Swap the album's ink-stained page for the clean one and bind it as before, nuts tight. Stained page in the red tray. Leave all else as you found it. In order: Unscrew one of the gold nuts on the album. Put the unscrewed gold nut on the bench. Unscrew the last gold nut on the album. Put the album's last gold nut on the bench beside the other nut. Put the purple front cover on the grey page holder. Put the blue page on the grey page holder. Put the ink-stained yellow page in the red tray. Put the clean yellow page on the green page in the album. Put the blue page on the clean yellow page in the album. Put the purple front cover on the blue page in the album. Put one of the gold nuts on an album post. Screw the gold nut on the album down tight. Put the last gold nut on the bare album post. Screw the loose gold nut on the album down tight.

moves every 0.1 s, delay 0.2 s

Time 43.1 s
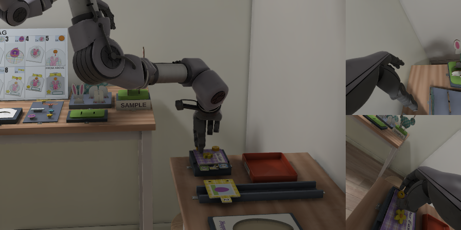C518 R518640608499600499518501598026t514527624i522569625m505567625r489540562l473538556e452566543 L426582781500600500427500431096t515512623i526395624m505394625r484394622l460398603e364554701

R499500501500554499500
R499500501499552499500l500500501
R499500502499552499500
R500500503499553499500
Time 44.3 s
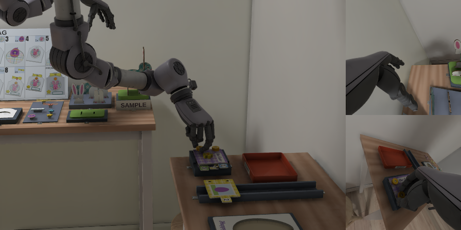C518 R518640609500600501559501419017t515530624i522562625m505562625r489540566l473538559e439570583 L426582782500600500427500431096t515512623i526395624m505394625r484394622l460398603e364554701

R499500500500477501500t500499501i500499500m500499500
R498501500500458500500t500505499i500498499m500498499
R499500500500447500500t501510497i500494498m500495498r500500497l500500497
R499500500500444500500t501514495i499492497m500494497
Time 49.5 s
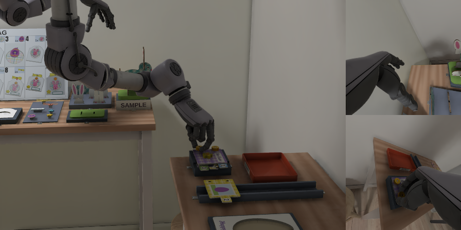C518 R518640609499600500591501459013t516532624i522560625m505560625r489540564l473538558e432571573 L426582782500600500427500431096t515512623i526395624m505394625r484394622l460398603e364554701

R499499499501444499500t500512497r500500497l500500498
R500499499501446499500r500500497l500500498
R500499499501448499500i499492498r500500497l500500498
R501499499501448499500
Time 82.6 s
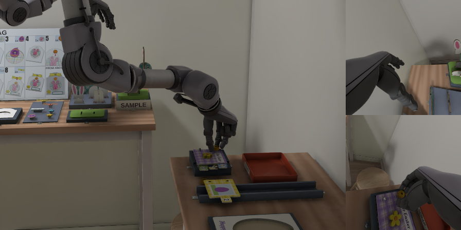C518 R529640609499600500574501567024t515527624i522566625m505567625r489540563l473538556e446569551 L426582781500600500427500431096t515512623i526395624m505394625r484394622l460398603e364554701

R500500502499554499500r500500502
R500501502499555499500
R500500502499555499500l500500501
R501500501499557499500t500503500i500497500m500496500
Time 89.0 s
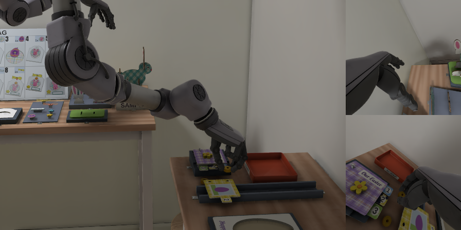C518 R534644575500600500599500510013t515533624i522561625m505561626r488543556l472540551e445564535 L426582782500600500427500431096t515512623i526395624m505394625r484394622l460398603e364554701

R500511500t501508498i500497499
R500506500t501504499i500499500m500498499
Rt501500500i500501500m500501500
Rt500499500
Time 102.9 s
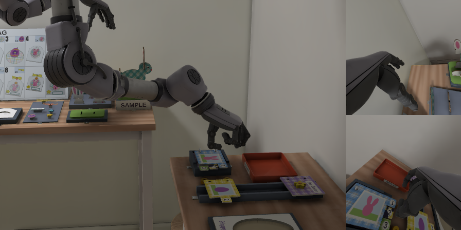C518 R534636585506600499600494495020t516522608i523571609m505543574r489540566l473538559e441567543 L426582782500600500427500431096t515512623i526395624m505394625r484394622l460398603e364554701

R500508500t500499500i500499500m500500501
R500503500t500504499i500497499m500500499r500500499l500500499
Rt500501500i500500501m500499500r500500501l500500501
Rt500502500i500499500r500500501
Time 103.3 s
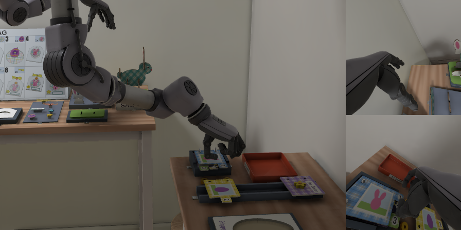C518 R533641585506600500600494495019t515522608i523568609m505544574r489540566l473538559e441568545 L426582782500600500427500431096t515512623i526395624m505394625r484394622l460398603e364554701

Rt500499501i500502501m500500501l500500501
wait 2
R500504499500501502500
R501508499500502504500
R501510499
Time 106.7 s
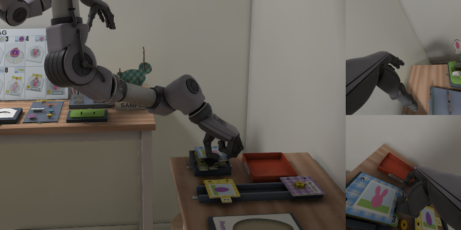C518 R533640584502600500600497492009t516528609i522561610m505543566r488541559l473538553e441567544 L426582782500600500427500431096t515512623i526395624m505394625r484394622l460398603e364554701

R500495500
R500498500
hold
hold
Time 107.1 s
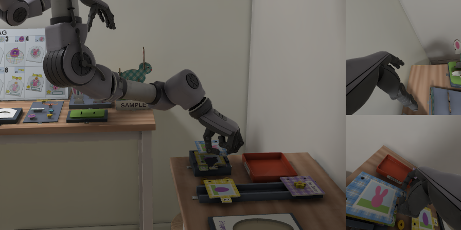C518 R533637584502600500600498492009t516528609i522561610m505543566r488541559l473538553e441567543 L426582782500600500427500431096t515512623i526395624m505394625r484394622l460398603e364554701

R502496497
R505493493
R512495481t500503499m500501500l500501500
R519498470501499500500
R525499460m500500501
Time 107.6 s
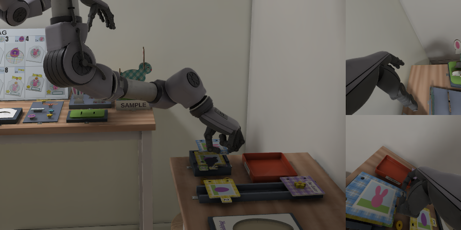C518 R534636582502600500600498492009t516528609i522561610m505544566r488541559l473538553e444566540 L426582782500600500427500431096t515512623i526395624m505394625r484394622l460398603e364554701

R527500457501500500500
R528500456502500501500
R528500456r500500501
R528499456
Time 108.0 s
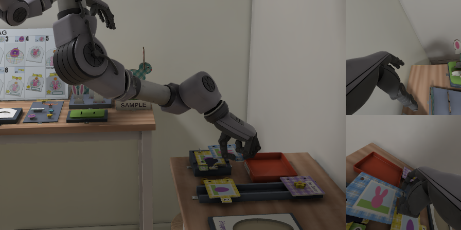C518 R545636566502600501600498493009t515528609i522561610m505544566r488541559l472539553e454558527 L426582782500600500427500431096t515512623i526395624m505394625r484394622l460398603e364554701

R527500458501500500500
R523504465
R517509473
R510517484500500500500
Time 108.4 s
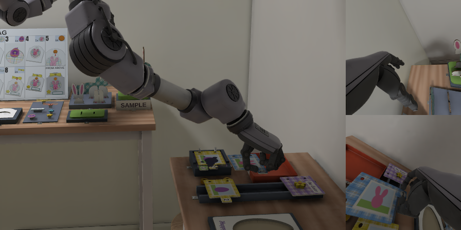C518 R557636548501600504600499493009t515528609i522561610m505544566r488541559l472539553e464552522 L426582781500600500427500431096t515512623i526395624m505394625r484394622l460398603e364554701

R504522494
R500522500
R500517501
R500513500
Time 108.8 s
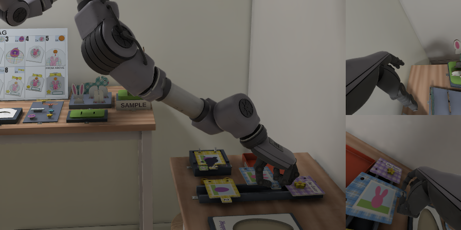C518 R561643542500600504600500493009t515528609i522561610m505544566r488541559l472539553e467555528 L426582782500600500427500431096t515512623i526395624m505394625r484394622l460398603e364554701

R500508500t500502499i500498499
R499504500t500501500i500499500
Rt500499500i500501500
hold
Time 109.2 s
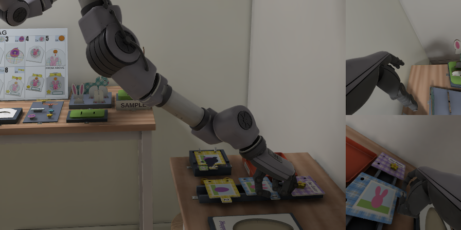C518 R561648542501600504600500493009t515528609i522561610m505544566r488541559l472539553e467557532 L426582782500600500427500431096t515512623i526395624m505394625r484394622l460398603e364554701

Rt500498500i500502500
Rt500496500i500505500m500500503r500499503l500499503
Rt500494500i501508500m500500505r500499504l500499504
Rt500497500m500500506r500499505l500499504
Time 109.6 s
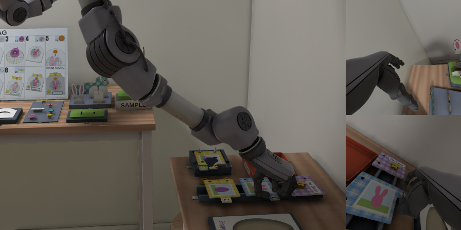C518 R560648542501600504600500493012t515526609i522563610m505544567r488541560l473539554e467557532 L426582782500600500427500431096t515512623i526395624m505394625r484394622l460398603e364554701

Rl500499503
Ri500501500m500500503r500500502
Rr500500501
Rr500500501l500500501
hold
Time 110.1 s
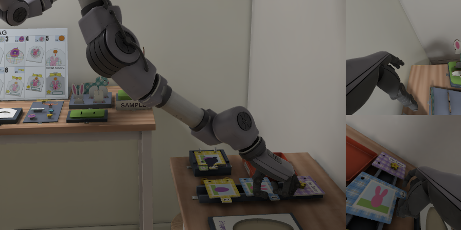C518 R560648542501600504600500493019t515523609i523570610m505543574r489540566l473538559e467557532 L426582782500600500427500431096t515512623i526395624m505394625r484394622l460398603e364554701

hold
R501495500
R501488500
R500479499
R499474500
R498472503
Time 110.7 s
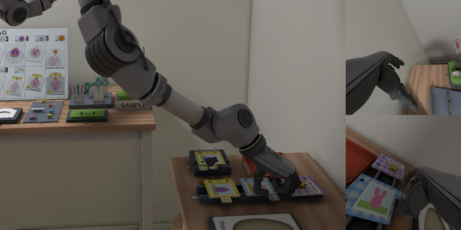C518 R561645542501600504600499493019t515523609i523570610m505544574r489540566l473538559e466555528 L426582782500600500427500431096t515512623i526395624m505394625r484394622l460398603e364554701

R494474509t500501500i500499500
R484483520500499500500t501503499i500497499
R475492531499499499500t500501500i500499500
R469499539499500499500
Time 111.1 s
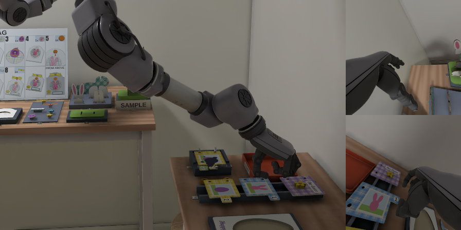C518 R559633544501600503600499493018t515523609i523569610m505544574r489540566l473538559e463550519 L426582781500600500427500431096t515512623i526395624m505394625r484394622l460398603e364554701

R469500541499500499500
R468500541499500499500
R468500540499500499500
R468501541500500499500
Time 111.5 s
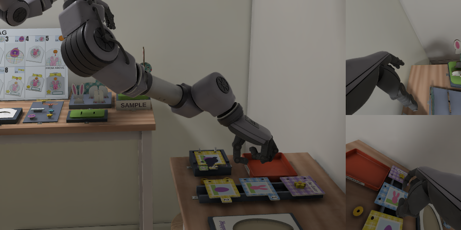C518 R546632560503600502600497493017t515524609i523568610m505544574r489540566l473538559e452556523 L426582782500600500427500431096t515512623i526395624m505394625r484394622l460398603e364554701

R470501540500500499500
R473503535499499499500
R477507530499499499500
R485515519
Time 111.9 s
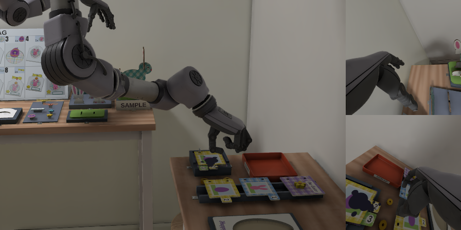C518 R533632577505600500600495493017t515524609i523568610m505544574r489540566l473538559e439564535 L426582782500600500427500431096t515512623i526395624m505394625r484394622l460398603e364554701

R493521509
R498520502
R499515501
R500508500
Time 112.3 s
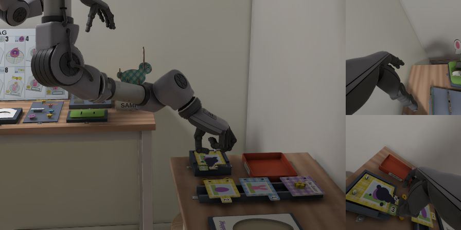C518 R527639584506600500600494494017t515524609i523568610m505544574r489540566l473538559e435567543 L426582782500600500427500431096t515512623i526395624m505394625r484394622l460398603e364554701

hold
hold
hold
hold
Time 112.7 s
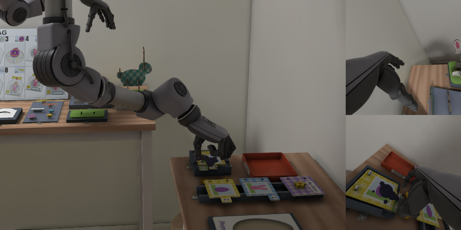C518 R527642584506600500600494494017t515524609i523568610m505544574r489540566l473538559e436567544 L426582782500600500427500431096t515512623i526395624m505394625r484394622l460398603e364554701

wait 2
R500505499500501502500
R500509499500501503500
R500511500
R500509500500500501500
R500506500
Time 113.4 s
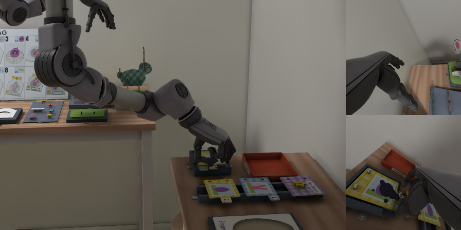C518 R527645584503600500600497493017t515524609i523568610m505544574r489540566l473538559e437568545 L426582782500600500427500431096t515512623i526395624m505394625r484394622l460398603e364554701

hold
hold
Ri500498500
Rt500504500i499495500
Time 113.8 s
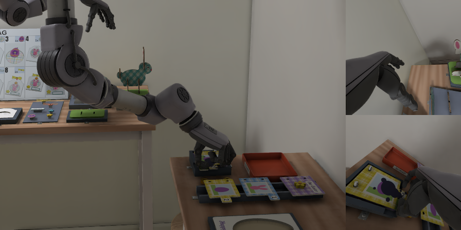C518 R527647584502600500600498493017t515524609i523568610m505544574r489540566l473538559e437568546 L426582782500600500427500431096t515512623i526395624m505394625r484394622l460398603e364554701

Rt500507500i499492500
Rt500510500i499495500
Ri499495500
Rt501497499i500498499
Rt501498498i500495497m500500497r500500498l500500498
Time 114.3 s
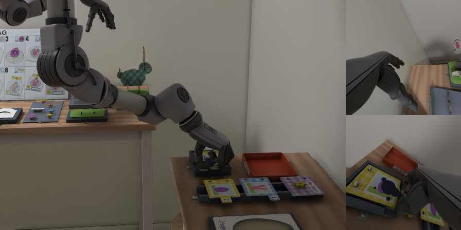C518 R527647584502600500600498493008t515530609i522563611m505544574r489540566l473538559e437568545 L426582782500600500427500431096t515512623i526395624m505394625r484394622l460398603e364554701

Rr500500497
Rt500504498i499496498m500500497l500500497
R500499500i500496499m500500497r500500497
R500498500m500500497r500500497l500500498
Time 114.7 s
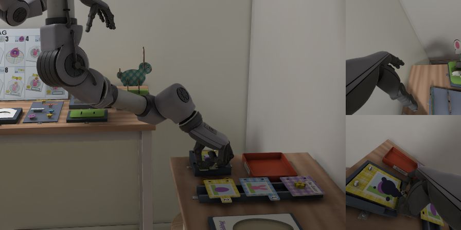C518 R527647584502600500600498493010t516527608i522560609m505544571r489540564l473538558e437568545 L426582782500600500427500431096t515512623i526395624m505394625r484394622l460398603e364554701

Rm500500497l500500498
Rm500500497r500501497l500500498
Rl500501498
hold
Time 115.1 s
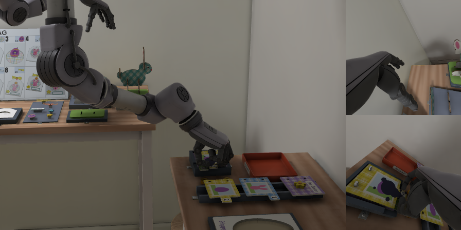C518 R527646584502600500600498493009t515528608i522560610m505544568r489540560l473538555e437568545 L426582782500600500427500431096t515512623i526395624m505394625r484394622l460398603e364554701

hold
R501497500500500502500
R502493500500499504500
R502490500
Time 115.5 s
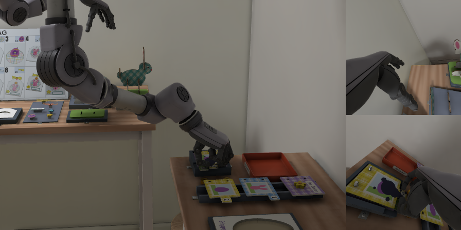C518 R527646584501600500600499493009t515528608i522560610m505544566r488541559l473539553e437568545 L426582782500600500427500431096t515512623i526395624m505394625r484394622l460398603e364554701

R500490499
R498490499
R500489500
R500489500
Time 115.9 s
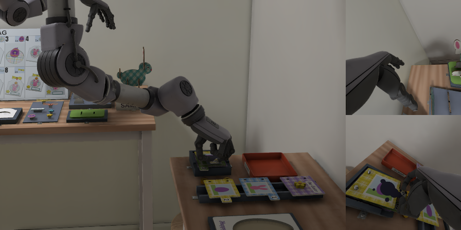C518 R527641584499600500600501494009t515528608i522560610m505544566r488541559l473539553e438567543 L426582782500600500427500431096t515512623i526395624m505394625r484394622l460398603e364554701

R500491500
R500494500
hold
hold
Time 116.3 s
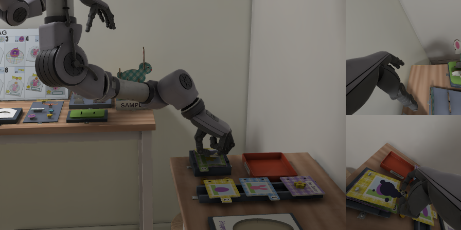C518 R527638584499600500600501494009t515528608i522560610m505544566r488541559l473539553e437567542 L426582782500600500427500431096t515512623i526395624m505394625r484394622l460398603e364554701

hold
R500503499502500500500
R500506499505500500500
R500507498506500500500
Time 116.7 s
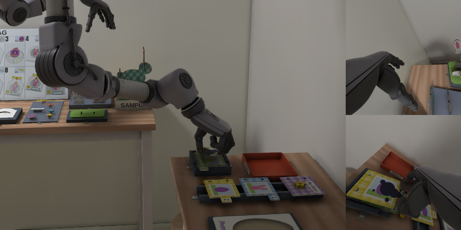C518 R527638584499600501600501494009t515528608i522560610m505544566r488541559l473539553e437566541 L426582782500600500427500431096t515512623i526395624m505394625r484394622l460398603e364554701

R500508499507500501500
R500508499507500501500
R500508499507500500500
R500508499507500500500
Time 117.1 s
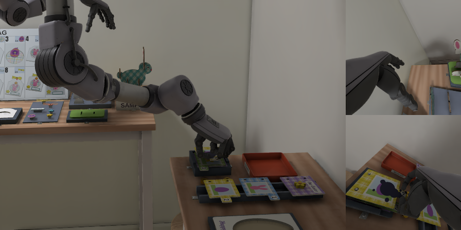C518 R527641584498599510600503494009t515528608i522560610m505544566r488541559l473539553e438565539 L426582782500600500427500431096t515512623i526395624m505394625r484394622l460398603e364554701

R500508499506500500500
R500508499506500500500
R500507499506500500500
R500504500
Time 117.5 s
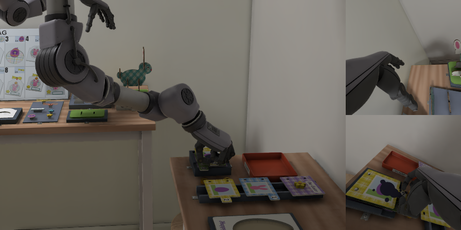C518 R527645584498598520600503495009t515528608i522560610m505544566r488541559l473539553e439565537 L426582782500600500427500431096t515512623i526395624m505394625r484394622l460398603e364554701

hold
hold
hold
hold
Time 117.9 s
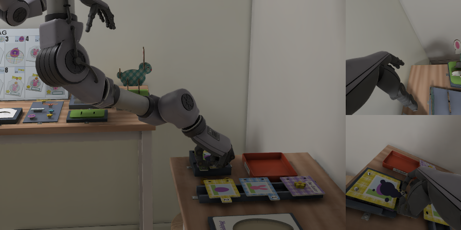C518 R527646584498597523600504495009t515528608i522560610m505544566r488541559l473539553e439565537 L426582782500600500427500431096t515512623i526395624m505394625r484394622l460398603e364554701

R500497500499500500500
R500495501
R500493501499500500500
R500492500
R500491500
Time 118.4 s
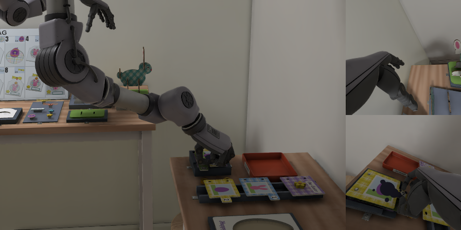C518 R527644584498598522600504494009t515528608i522560610m505544566r488541559l473539553e439565536 L426582782500600500427500431096t515512623i526395624m505394625r484394622l460398603e364554701

R500490500
R500491500
R500492500
hold
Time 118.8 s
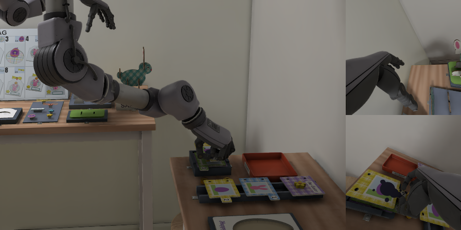C518 R527640584498598522600503495009t515528608i522560610m505544566r488541559l473539553e439564534 L426582782500600500427500431096t515512623i526395624m505394625r484394622l460398603e364554701

hold
R500500500
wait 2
R504497500t502503500m500501499r500501500l500501499
R510495499
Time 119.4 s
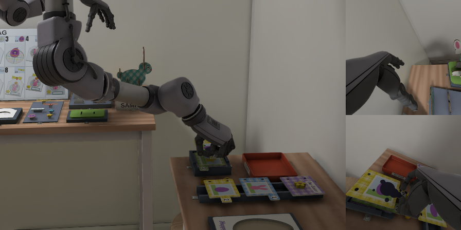C518 R527639584498598522600504495009t515528608i522560610m505544566r488541559l473539553e439563533 L426582782500600500427500431096t515512623i526395624m505394625r484394622l460398603e364554701

R524495499499501500500
R536498498t500504499i500496499m500500501l500500501
R545499498499501500500t499503499
R547500497498501500500t499501500i500501501m500499509r500498508l501498507
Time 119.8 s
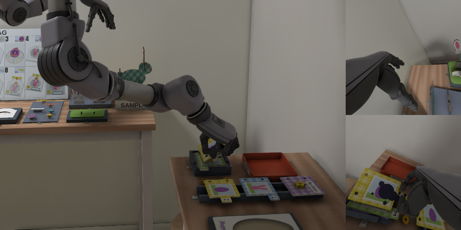C518 R534637584498598521600504494005t517530608i522557608m505545565r488542559l472540553e446563535 L426582781500600500427500431096t515512623i526395624m505394625r484394622l460398603e364554701

R532500498t499503500
Rt500501500i500500501m500500506r500499505l500499504
Ri500501500r500500501l500500501
R499500500t500501500i500501500
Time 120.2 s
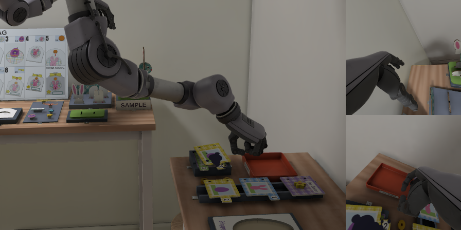C518 R550637583498598520600504493002t515533608i522557609m505543574r489540566l473537559e457563539 L426582782500600500427500431096t515512623i526395624m505394625r484394622l460398603e364554701

Rt500502500
R499500500t500499501i500504501
R494501501500498500500t500494500i501507500
R487502502500496499500t500491500i501509500
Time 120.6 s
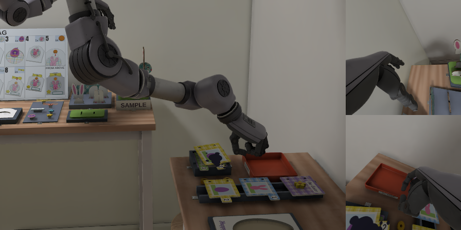C518 R549637583498598519600504493001t515534608i522558609m505544574r489540566l473538559e456563539 L426582782500600500427500431096t515512623i526395624m505394625r484394622l460398603e364554701

R477504503500492498500t500491500i501508500
R469505504501489497500
R466505504501489496500
R470506503501490497500
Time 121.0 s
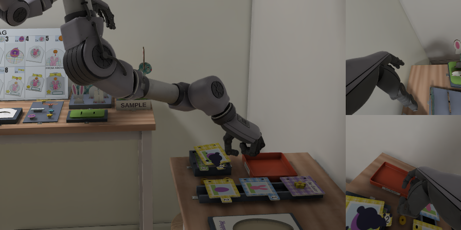C518 R542639584498598519600502501016t515525608i523568610m505544574r489540566l473538559e450563536 L426582782500600500427500431096t515512623i526395624m505394625r484394622l460398603e364554701

R481508503501494498500
R493508502500497499500
R498505501
R499502500
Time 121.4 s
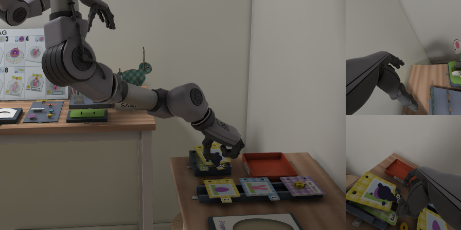C518 R532641585500598520599497513018t515524608i523569610m505544574r489540566l473538559e443564534 L426582782500600500427500431096t515512623i526395624m505394625r484394622l460398603e364554701

hold
hold
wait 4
R501503500500500501500
R501505501500500502500
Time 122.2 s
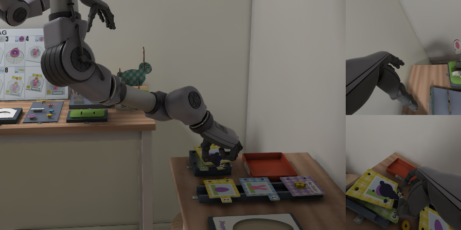C518 R531642585500598520599497514018t515524608i523569610m505544574r489540566l473538559e442564534 L426582782500600500427500431096t515512623i526395624m505394625r484394622l460398603e364554701

R502505502500499503500
R501505502
R501505501500500501500
R499505501
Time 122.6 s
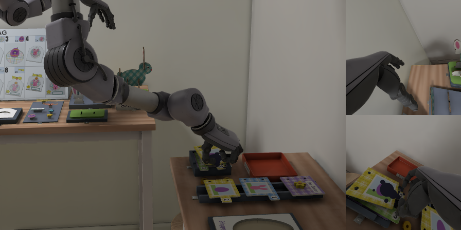C518 R532644586497598520599501515018t515524608i523569610m505544574r489540566l473538559e444564536 L426582782500600500427500431096t515512623i526395624m505394625r484394622l460398603e364554701

R500505501
R500505501
R500504501
hold
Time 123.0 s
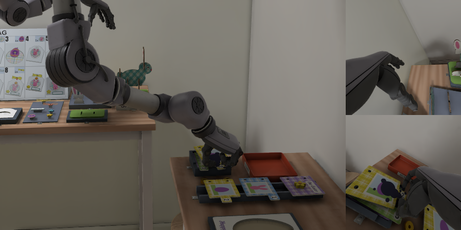C518 R532647586496598520599501514018t515524608i523569610m505544574r489540566l473538559e444565538 L426582782500600500427500431096t515512623i526395624m505394625r484394622l460398603e364554701

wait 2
Rt500504500i500496500
Rt500507500i499493500
Rt500510500i499490500
Rt500508500i499495500
